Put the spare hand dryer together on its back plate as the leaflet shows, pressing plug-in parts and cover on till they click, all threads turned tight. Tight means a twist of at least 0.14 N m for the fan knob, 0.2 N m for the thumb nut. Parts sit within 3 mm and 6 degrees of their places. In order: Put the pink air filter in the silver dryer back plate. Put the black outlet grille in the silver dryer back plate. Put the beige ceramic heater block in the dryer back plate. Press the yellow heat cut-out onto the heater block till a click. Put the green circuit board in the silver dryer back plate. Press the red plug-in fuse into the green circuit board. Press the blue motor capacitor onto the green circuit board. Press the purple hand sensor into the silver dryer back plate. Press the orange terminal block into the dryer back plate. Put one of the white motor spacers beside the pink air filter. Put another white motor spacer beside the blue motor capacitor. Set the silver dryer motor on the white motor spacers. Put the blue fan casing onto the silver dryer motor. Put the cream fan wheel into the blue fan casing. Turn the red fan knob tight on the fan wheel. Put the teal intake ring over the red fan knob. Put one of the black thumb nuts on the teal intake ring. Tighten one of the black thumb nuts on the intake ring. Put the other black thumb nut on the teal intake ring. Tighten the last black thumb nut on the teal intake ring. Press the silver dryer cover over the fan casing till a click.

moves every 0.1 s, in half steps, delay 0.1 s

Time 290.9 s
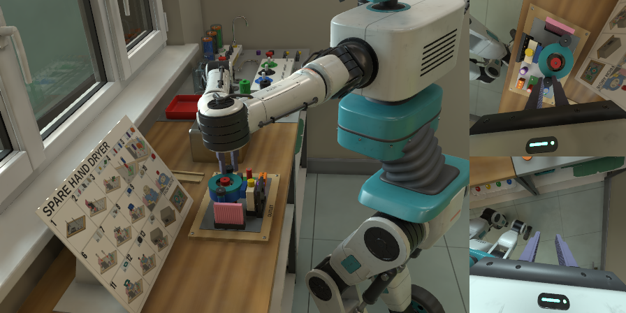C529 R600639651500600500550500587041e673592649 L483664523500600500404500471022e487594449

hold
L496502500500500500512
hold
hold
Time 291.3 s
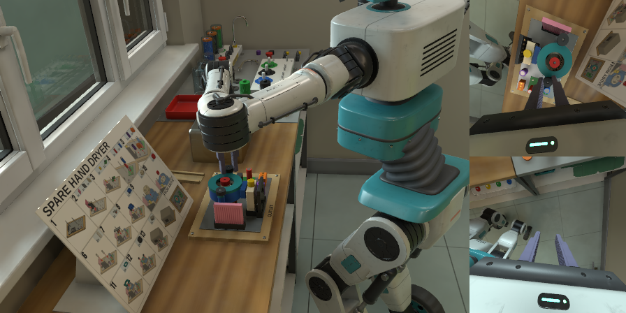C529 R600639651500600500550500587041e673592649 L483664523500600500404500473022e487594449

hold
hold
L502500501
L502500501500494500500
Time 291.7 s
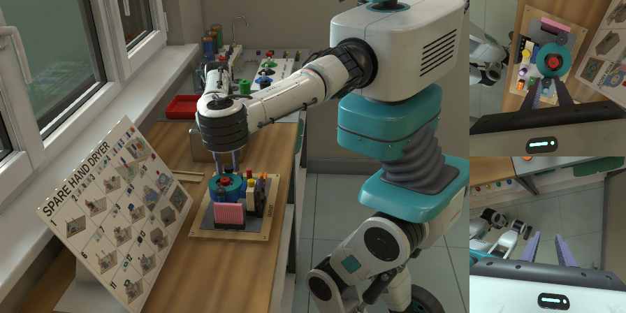C529 R600639651500600500550500587041e673592649 L482664524500600500404500472034e486594449

L500498500500474500500
L500498500500450500500
L500498500500424500500
L500500500500406500500
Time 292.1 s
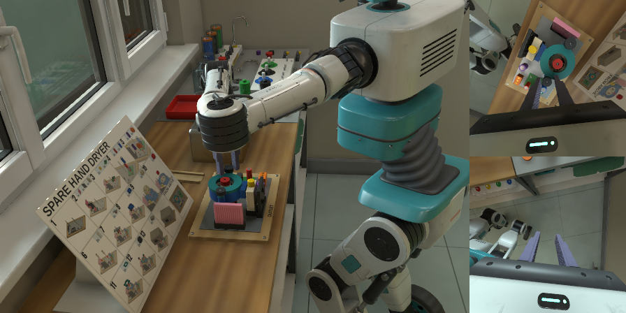C529 R600639651500600500550500587041e673592649 L482664524500600500420500440034e486594449

L500500500499400502500
L500500500499398502500
L500500500500398500500
L500500500500398500500
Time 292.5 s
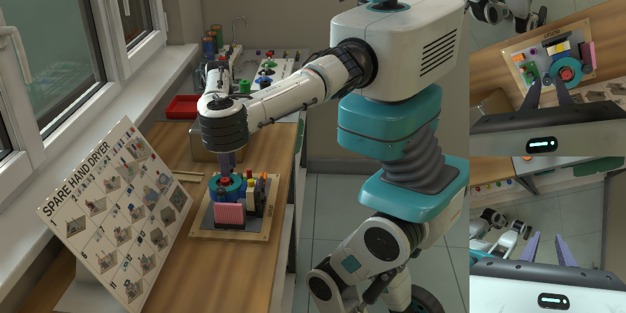C529 R600639651500600500550500587041e673592649 L482664524500600500484500401034e487594449

L500500500500398500500
L500500500499398502500
L500500500499398502500
L500500500500398500500
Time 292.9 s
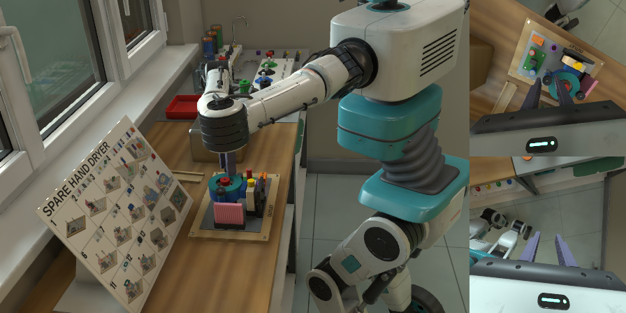C529 R600639651500600500550500587041e673592649 L482664524499600500558500419034e486594449

L500500500500398500500
L500500500500398500500
L500500500500398500500
L500500500500398500500
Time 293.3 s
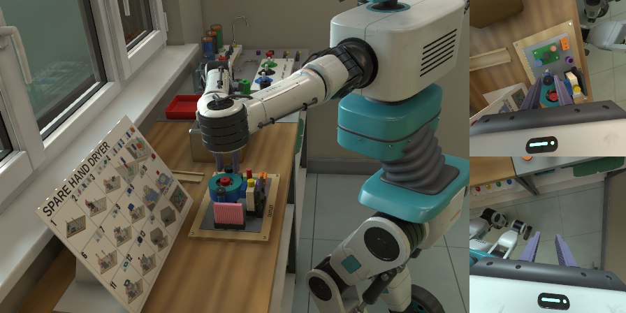C529 R600639651500600500550500587041e673592649 L482664524500600500598500483034e487594449

L500500500500398500500
L500500500500398500500
L500500500500398500500
L500500500498398499500
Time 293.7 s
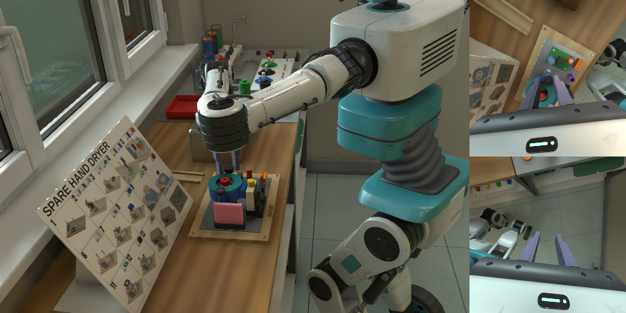C529 R600639651500600500550500587041e673592649 L482664524500600500588500548034e487594448

L500500500498398499500
L502502501500398500500
L500500500500398500500
L500500500500398500500
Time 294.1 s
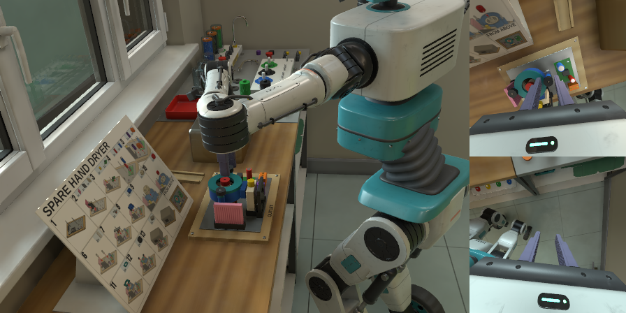C529 R600639651500600500550500587041e673592649 L482664524500600500519500598034e486594449

L500500500500398500500
L500500500499398502500
L500500500499398502500
L500500500500402500500
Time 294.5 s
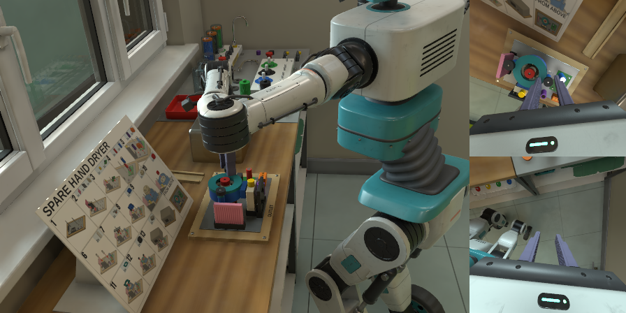C529 R600639651500600500550500587041e673592649 L482664524500600500453500588034e487594449

L500500500500416500500
L500500500500436500500
L500500500500464500500
L500500500
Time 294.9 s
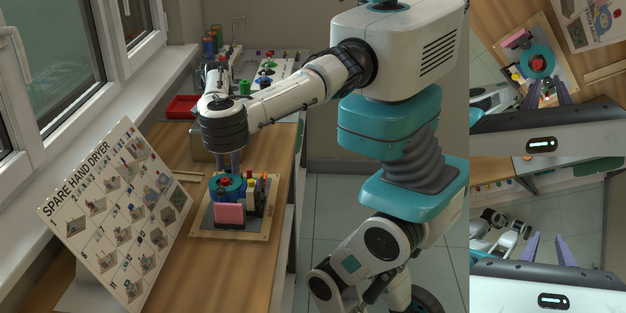C529 R600639651500600500550500587041e673592649 L482664524500600500412500548034e487594449

hold
L500500500500500500480
hold
hold
hold
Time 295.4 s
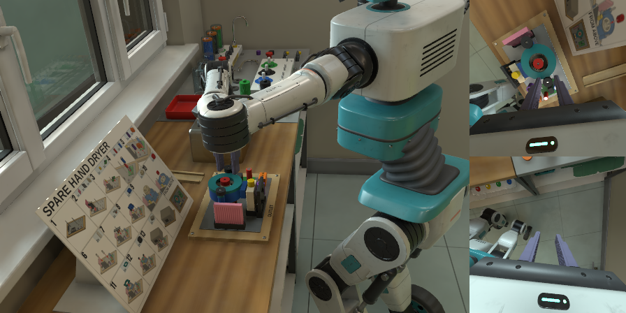C529 R600639651500600500550500587041e673592649 L482664524500600500412500547023e487594449

hold
hold
L500500500500506500500
L500500500500526500500
L500500500500550500500
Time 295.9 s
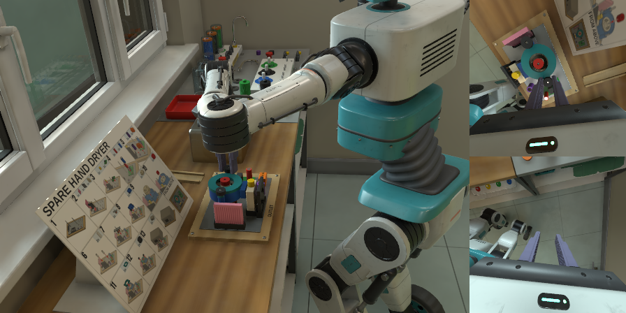C529 R600639651500600500550500587041e673592649 L482664524500600500414500551022e487594449

L500500500500576500500
L500500500500594500500
L500500500501600498500
L500500500501602498500
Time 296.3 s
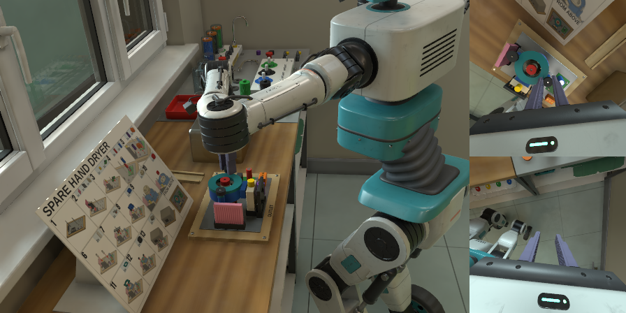C529 R600639651500600500550500587041e673592649 L482664524500600500458500591022e486595449

L501500498501602498500
L501500498501602498500
L502500496500602500500
L502500496500602500500
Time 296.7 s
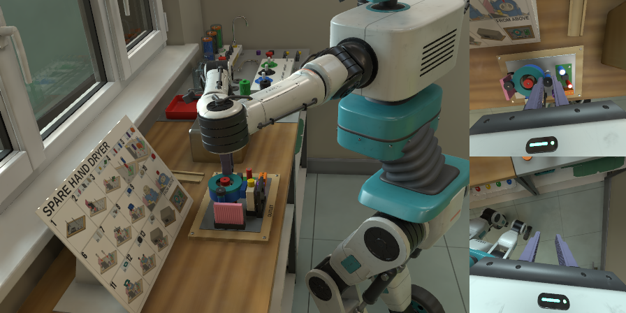C529 R600639651500600500550500587041e673592649 L482664524500600500534500594022e486595449

L502500496500602500500
L500500496500602500500
L501500494499602497500
L501500494498602499500
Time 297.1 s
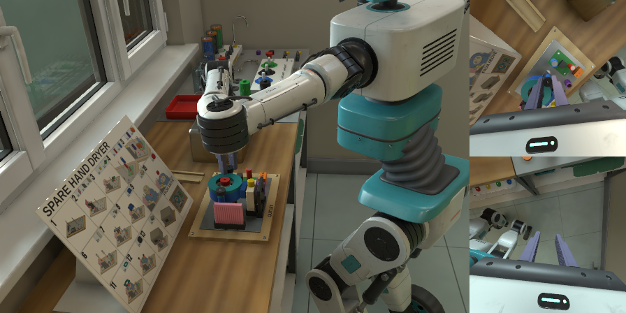C529 R600639651500600500550500587041e673592649 L482664524500600500590500543022e486595449

L499500493498602499500
L499500493498602499500
L497500492498602499500
L496500494498602499500
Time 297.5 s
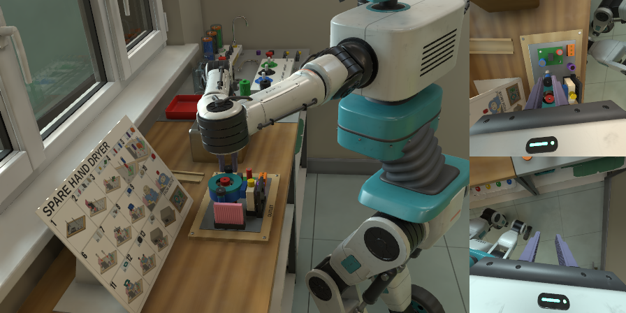C529 R600639651500600500550500587041e673592649 L483664524500600500595500468022e486595449

L496500494498602499500
L496500494500602500500
L494500493500602500500
L493500495500600500500
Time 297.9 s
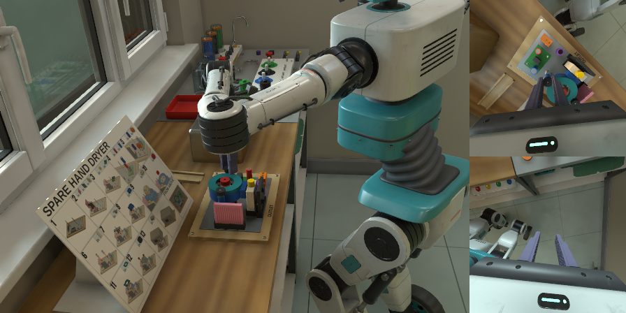C529 R600639651500600500550500587041e673591649 L483664524500600500553500415022e486595449

L493502495499600502500
L493502497499602502500
L493502497499602502500
L495502498500602500500
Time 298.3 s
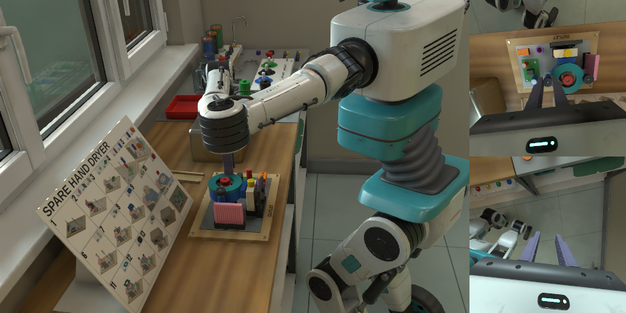C529 R600639651500600500550500587041e673591649 L483664524500600500469500405022e486595449

L495502498500602500500
L494502499502598501500
L494502499502584501500
L496502500502564501500
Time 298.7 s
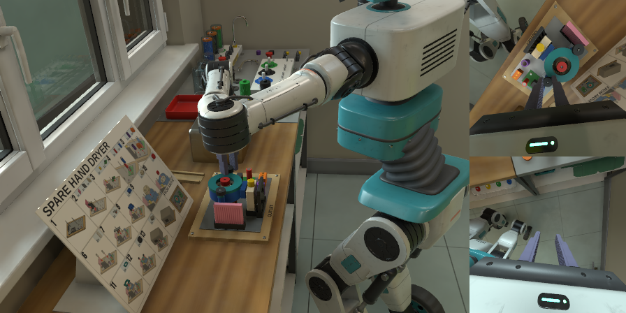C529 R600639651500600500550500587041e673592649 L483664524500600500413500451022e487595449

L496502500500534500500
hold
hold
L496502500500500500512
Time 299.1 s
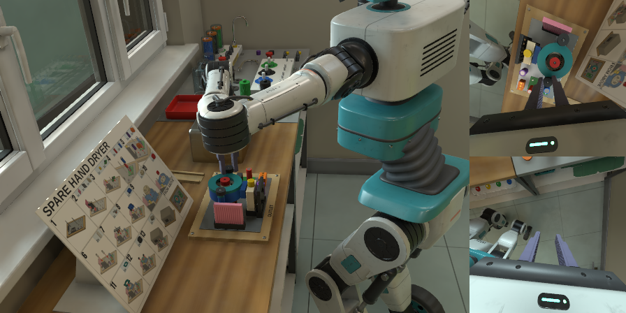C529 R600639651500600500550500587041e673592649 L483664524500600500404500472022e486595449

hold
hold
hold
hold
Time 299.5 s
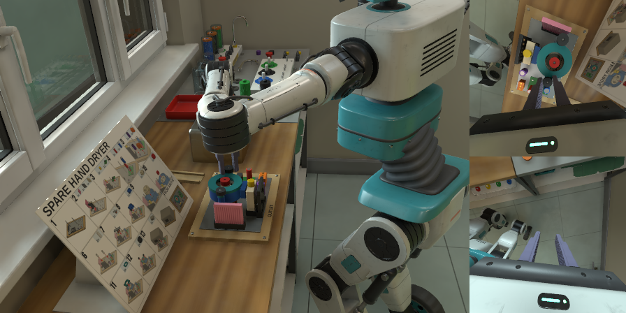C529 R600639651500600500550500587041e673592649 L482664524500600500404500472034e486595449

hold
L502498501502496501500
L500498500500474500500
L500498500500448500500
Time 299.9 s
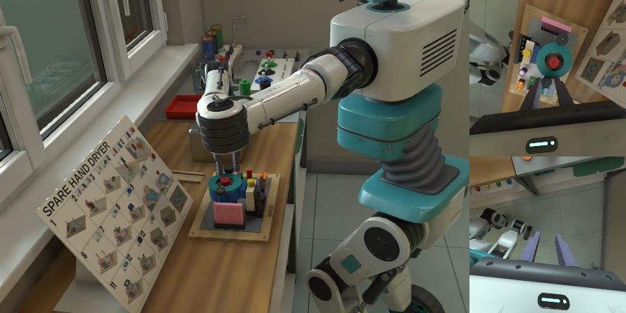C529 R600639651500600500550500587041e673592649 L482664524500600500405500468034e487595449

L499500502500424500500
L500500500500408500500
L500500500500400500500
L500500500499398502500
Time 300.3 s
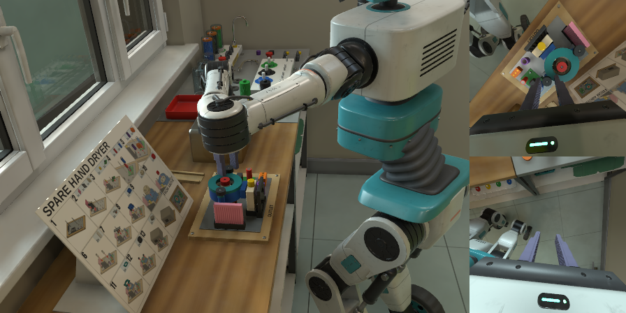C529 R600639651500600500550500587041e673592649 L482664524500600500440500420034e487594448

L500500500499398502500
L500500500500398500500
L500500500500398500500
L500500500500398500500
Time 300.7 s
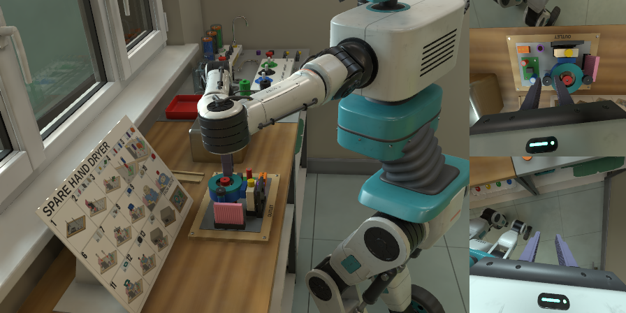C529 R600639651500600500550500587041e673592649 L482664524500600500513500401034e487595449

L500500500500398500500
L500500500498398499500
L500500500498400499500
L501500498499400502500
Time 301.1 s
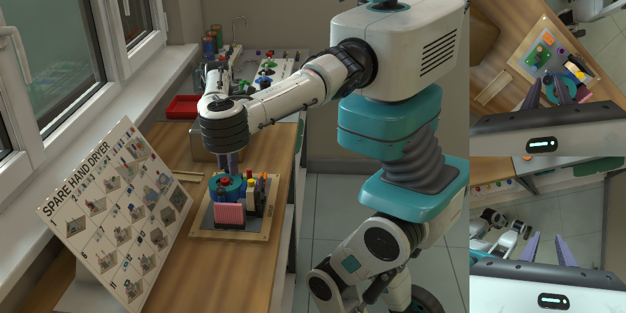C529 R600639651500600500550500587041e673592649 L482664524500600500579500438034e486595449

L501500498499398502500
L500500500500398500500
L500500500500398500500
L500500500500398500500
